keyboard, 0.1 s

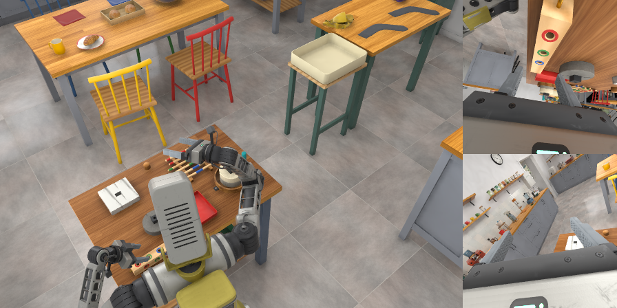R -234 1048 1012, -93 7 35, 35 39 85, 110. L -407 1468 814, 56 70 43, -60 -1 80, 62. Base. Camera 2349, -2 73 68, 100 3 0

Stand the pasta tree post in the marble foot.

L> d1 f5 w1
